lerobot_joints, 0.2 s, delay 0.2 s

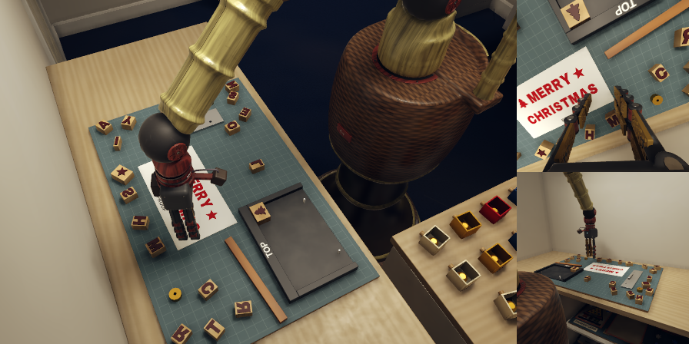R joints -7 40 19 75 0 46 35, 709 88 84, -2 0 -100, 46 89 -1, 44. Torso joints 242. Base. Camera 821 562 887, -31 -51 -80, -86 52 0
{"j1.pos": -7.3, "j2.pos": 39.9, "j3.pos": 19.2, "j4.pos": 75.0, "j5.pos": 0.1, "j6.pos": 46.4, "j7.pos": 34.8, "grip.pos": 34, "t1.pos": 241.9, "forward.pos": 0.0, "left.pos": 0.0, "turn_left.pos": 0.0}

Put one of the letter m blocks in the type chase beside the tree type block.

{"j1.pos": -5.6, "j2.pos": 48.9, "j3.pos": 15.2, "j4.pos": 63.9, "j5.pos": 0.4, "j6.pos": 51.9, "j7.pos": 77.3, "grip.pos": 34, "t1.pos": 241.8, "forward.pos": 0.1, "left.pos": 0.1, "turn_left.pos": 0.0}
